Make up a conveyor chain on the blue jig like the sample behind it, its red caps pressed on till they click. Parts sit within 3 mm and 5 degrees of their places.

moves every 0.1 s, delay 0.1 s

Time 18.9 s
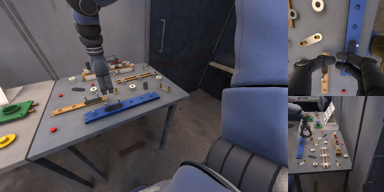C540 R455577353500600500546500411000t500489659i515508660m485508660e560448349

R489500499500502500500t500483502i500518500m500518500
R479502499500504500500t500485501
R469504500500506500500
R464506500501507500500e464505505
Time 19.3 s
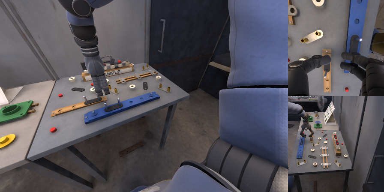C540 R448577353500600499542500409028t500474660i515524660m485524660e556449350

R464506500501507500500t500500499e464505504
R469504500500506500500t500500499e471505504
R478502500500505501500
R487500499
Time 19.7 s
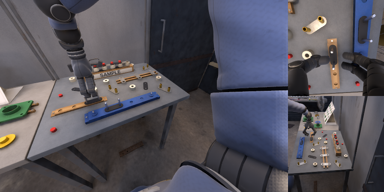C540 R434580354501600499533499405031t500472659i515526660m485526660e541450351

hold
hold
hold
R499505499500499500500
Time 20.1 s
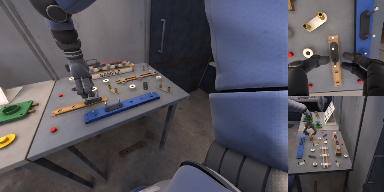C540 R432580354500600500531500405031t500472658i515526660m485526660e538451352

R497512500500497500500
R496520500500493500500
R495524500501491500500
R495524500501492500500e486509507
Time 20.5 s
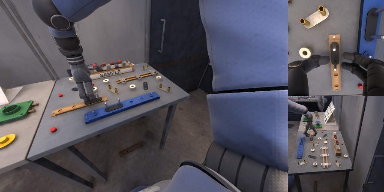C540 R431587354500600500538500408031t500472658i515526660m485526660e535454354

R496522499500494500500
R498515499500496500500
R499509499
R500503499
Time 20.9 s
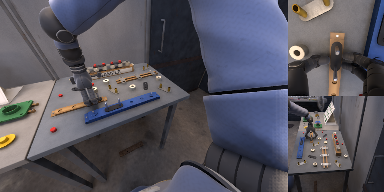C540 R430596354500600500546500411031t500472658i515526660m485526660e530457357

R500500499
hold
hold
Rt500505500i500495500m500495500
hold
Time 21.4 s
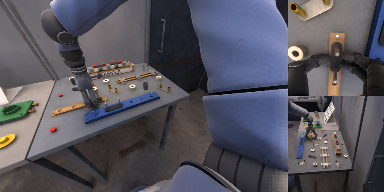C540 R430596354500600500546500411031t500472658i515526660m485526660e530458357

Ri500495500m500495500
Rt500499500i500499500m500499500
Rt500502498i500498498m500498498
Rt500504497i500496498m500496498
R499499499t500502499i500498499m500498499
R499497499t500503499i500497499m500497499
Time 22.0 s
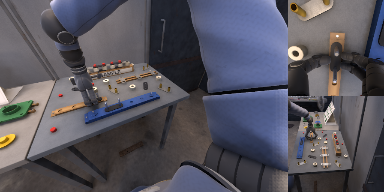C540 R430596354500600500546500411025t500475658i515522660m485522660e530458357

R499490499m500496499
R500481499t500504498i500496499
R504473498t500504498i500496498m500495498e511488490
R511468497t500504499i500496499m500496499e519485487
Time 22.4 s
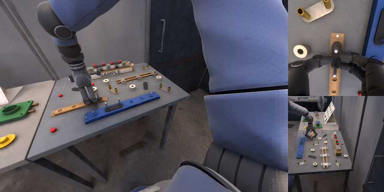C540 R430591354500600500546500411019t500478657i515519659m485519659e532456356

R524468497t500504499i500496499e531485488
R539475497t500502502i500497502m500497502e543489491
R550481496t500502502i500497502m500497502e551492493
R548487496t500502502i500497502m500497501e548495495
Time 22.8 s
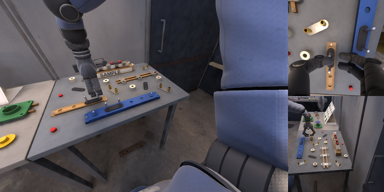C540 R443579354499600500545500411012t500482657i515516659m485516659e546449350

R527493497t500504501i500495500m500495500
Rt500504500i500495500m500495500
Rt500504500i500495500m500495500
Rt500504500i500495500m500495500
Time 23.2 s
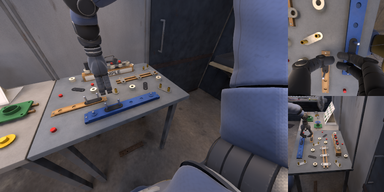C540 R453577353499600500545500411003t500486659i515511660m485511660e559448349

Rt500504500
R500499499t500497500i500505500m500505500
R494500499t500487500i500515500m500515500
R486501499t500485500i500517500m500518500
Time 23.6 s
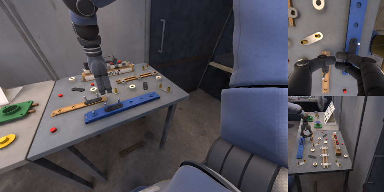C540 R452577353500600500545500411000t500487659i515510660m485509660e558448349

R475503500i500513500m500513500
R467505501
R464507501t500498500e464505504
R465507501e466505502
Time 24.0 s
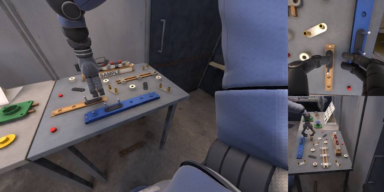C540 R441579354500600500545499411028t500474659i515525660m485525660e548449350

R471504500
R480502500
R490500499
R497499499
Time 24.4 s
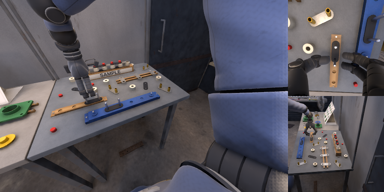C540 R430581354500600500545500411030t500473659i515525660m485525660e536451351

hold
hold
R499508499
R499518499
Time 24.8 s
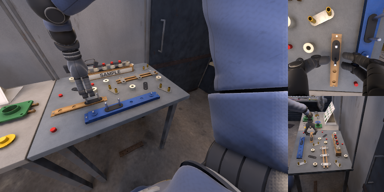C540 R430581354500600500545500411030t500473659i515525660m485525660e535451351

R499527499
R499530499e490513513
R500524499
R500513499
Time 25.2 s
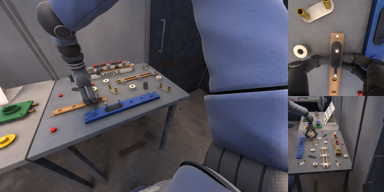C540 R430594354500600500545500411030t500473659i515525660m485525660e531456355

R500505499
hold
hold
R499499498500499500500
hold
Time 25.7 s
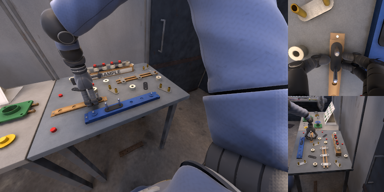C540 R430596354500600500545500411030t500473659i515525660m485525660e530457357

hold
Rt500506500i500496500m500496500
Ri500495500m500495500
Rt500506500i500495500m500495500
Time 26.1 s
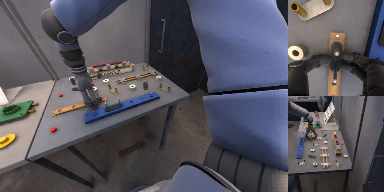C540 R430596354500600500546500411026t500476659i515524660m485524660e530457357

Rt500500499i500499499m500499499
Rt500503497i500497498m500497498
Rt500506496i500495497m500495497
Rt500508496i500494497m500494497
hold
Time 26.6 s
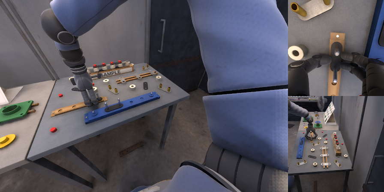C540 R430596354500600500546500411024t500476659i515523660m485523660e530457357

Ri500493497m500493497
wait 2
R500497499
R500494499
R500486499
R501477499
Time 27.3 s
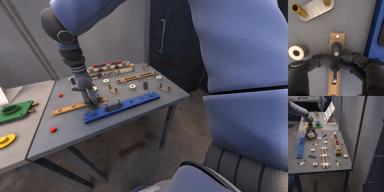C540 R430595354500600500546500411024t500476659i515522660m485522660e531457357

R507469498e516486489
R516466497e524484486
R532471496e537486489
R545477496e549490492
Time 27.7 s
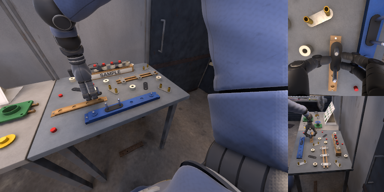C540 R434584354500600500546500411024t500476659i515522660m485522660e538451352

R552483496e554493494
R554488496e556504503
R555493495500501499500e558514511
R555498496e556514506
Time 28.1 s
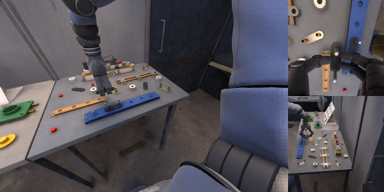C540 R455576353499600500546500411024t500476659i515522660m485522660e562449350

R554503496e553510499
R552509495e549513500
R541519495e538526515
R529528497e524531524
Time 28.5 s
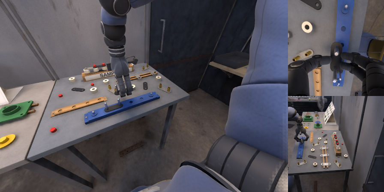C540 R478578352499600500545501411024t500476659i515522660m485522660e586455351

R514527499
R504520498
R499509498
hold
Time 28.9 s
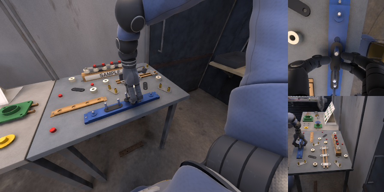C540 R486589351500600500545500411024t500476659i515522660m485522660e591464358

hold
hold
R505500501501500500500
R510501503
